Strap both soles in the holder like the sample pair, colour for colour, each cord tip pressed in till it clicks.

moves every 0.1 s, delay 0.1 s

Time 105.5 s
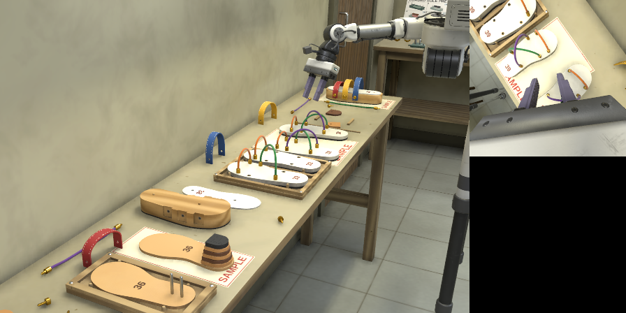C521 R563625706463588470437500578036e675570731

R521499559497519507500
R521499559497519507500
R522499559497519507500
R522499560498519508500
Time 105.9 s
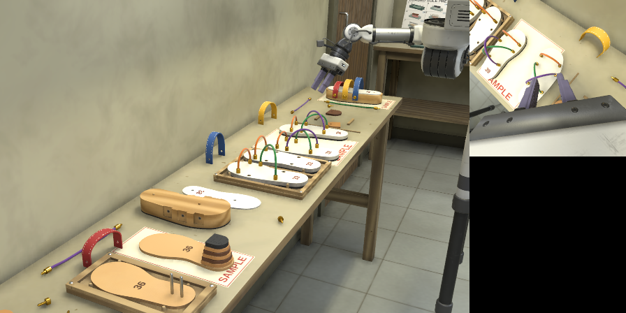C521 R572625732446581478462500593036e692577724

R521499559499519508500
R521499559499519508500
R522498560500519508500
R523498560501519508500
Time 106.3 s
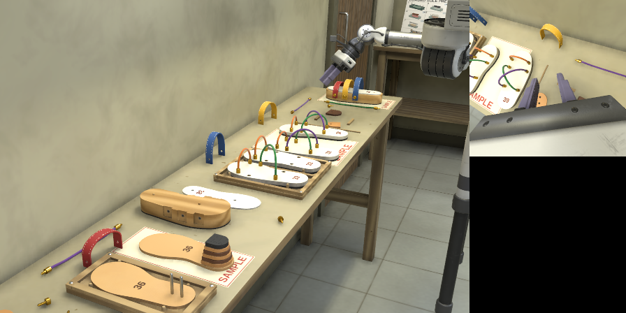C521 R582625758433574493490500599036e701584718

R522499559501519508500
R522500559501519508500
R521502558502519508500
R520509554503518507500
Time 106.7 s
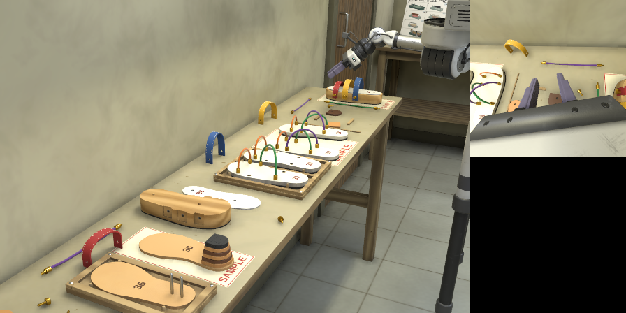C521 R592625784426565514518500598036e703589716

R518517549503516506500
R515527543503514506500
R511535537503512505500
R505540529502509503500
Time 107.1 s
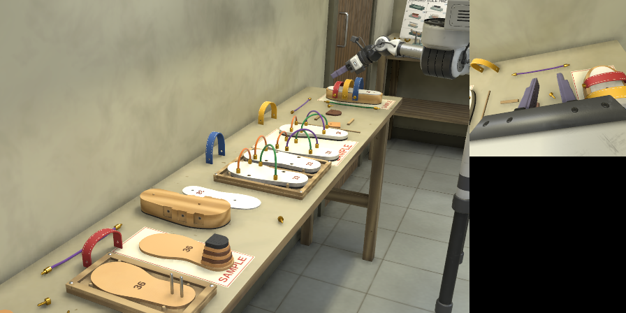C521 R600632806425557534542499591036e701597716

R500541521501506502500
R496535514501504501500
R494526509
R494516504501501500500
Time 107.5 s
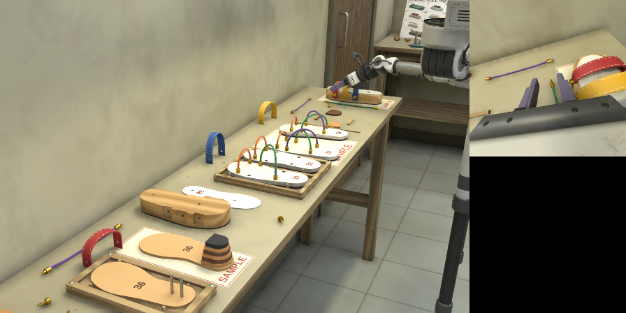C521 R601649816427554543551500586036e695607717

R496510502
hold
R499501500
hold
